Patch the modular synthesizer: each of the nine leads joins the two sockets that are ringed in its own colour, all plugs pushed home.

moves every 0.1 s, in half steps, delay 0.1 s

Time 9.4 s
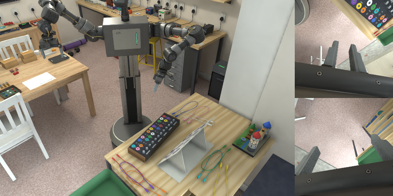C538 R341684600500600500599500511110e332609663 L517754591463589475472464411024e592662631

L548538523466556494500
L548538523465556496500e562564571
L549540524463556494500
L551540526462554493500
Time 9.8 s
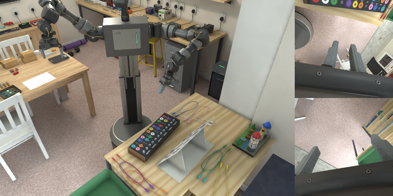C538 R341684600500600500599500511110e332609663 L527762596455584470439447441024e605674646

L551538526460554491500
L549538524460554491500
L548538523459552490500e529540569
L548540523458550488500
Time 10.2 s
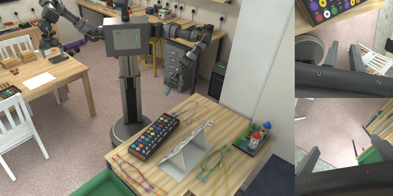C538 R341684601500600500599500511110e332609663 L539771601447577465420441491024e613682661

L548538523456548490500
L547540524455548488500
L545544523453548487500e510530544
L542548520453546487500
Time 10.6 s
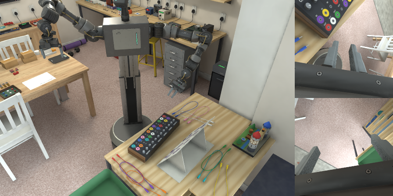C538 R341684601500600500599500511110e332609663 L548780606441570460420453536024e616687672

L538550519453544487500
L537554517452542486500
L532562516451542484500
L531572514451540484500e489552500
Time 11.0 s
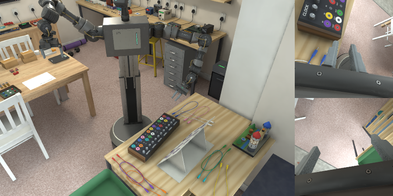C538 R341684601500600500599500511110e332609663 L555790609435563457431476568024e615694674

L528584514458532486500e480566489
L524590513468524490500
L514582509480514494500
L507568504
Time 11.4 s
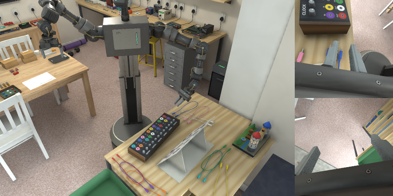C538 R341684601500600500599500511110e332609663 L560808612432557455444499583024e610708670

L503550500499500499500
L501536501
L499520501
L500506500
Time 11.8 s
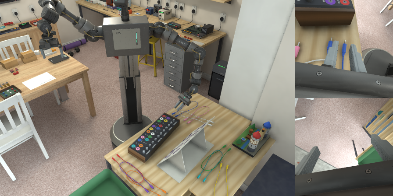C538 R341684601500600500599500511110e332609663 L560816612432557455445500583024e607715669

hold
hold
L493508499
L487518498
L480526497
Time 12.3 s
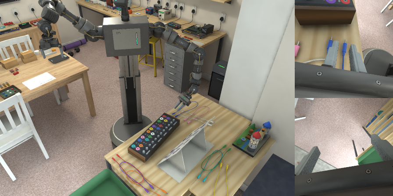C538 R341684601500600500599500511110e332609663 L559817612432557455445500583024e606717668

L482530496500498500500
L483532497
L490526499
L496522499
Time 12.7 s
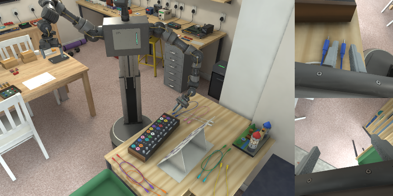C538 R341684600500600500599500511110e332609663 L556823611432557454444500583024e602723667

L500518500500500500476
L500512503
hold
hold
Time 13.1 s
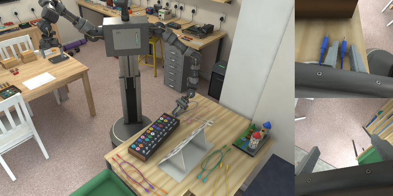C538 R341684601500600500599500511110e332609663 L556826611432557454444500583018e600725667

hold
hold
hold
hold
L499488501
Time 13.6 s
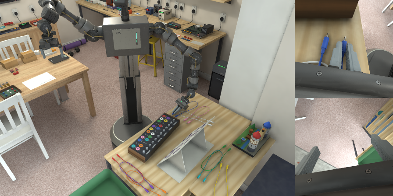C538 R341684601500600500599500511110e332609663 L556826611432557454444500583010e600725667

L499468501
L500442497
L499422493501496501500
L492402477507484507500
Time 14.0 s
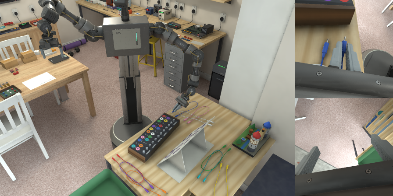C538 R341684600500600500599500511110e332609663 L555816610433558453443499582010e606715668

L486392460514470511500
L482396445521458519500e527442513
L479406436522450523500e517456506
L478418435522448528500
